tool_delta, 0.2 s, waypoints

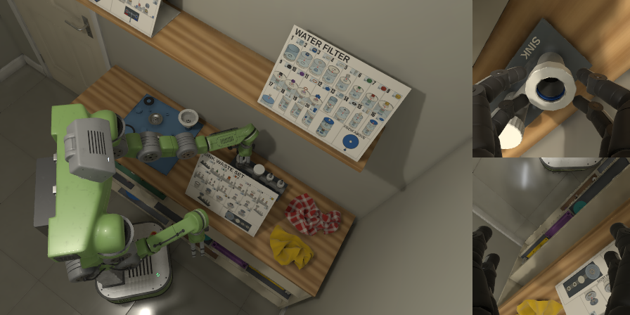R 4 1573 417, 0 100 0, -20 0 98, 126, tips 18 -74 147, 18 74 147, -18 74 147, -18 -74 147. L 227 1674 884, 0 100 0, -11 0 99, 54, tips 18 35 146, 18 -35 146, -18 -35 146, -18 35 146. Base. Camera 1775, 10 88 46, 99 -12 0

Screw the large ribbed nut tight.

R500500500i500500500m500500500 L501500500500500446501t500499500i500500500m500500500r500500500 B500500500
